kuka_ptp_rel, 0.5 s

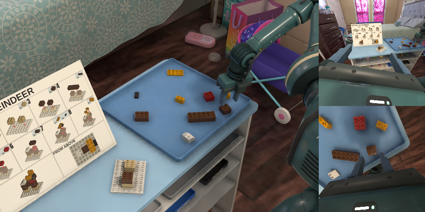R joints 41 115 -65 138 -103 63 96, 241 -440 70, 7 -14 -99, -89 -45 0, 44. L joints -34 50 48 130 129 -51 113, 361 292 266, 63 -78 -7, -77 -59 -24, 110. Torso joints 250. Base. Camera 482 741 1039, 0 -76 -65, -100 -1 2

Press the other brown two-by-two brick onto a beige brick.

R: PTP_REL {A1 -2.55, A2 -3.80, A3 -3.79, A4 -3.67, A5 -5.53, A6 -3.63, A7 1.44}
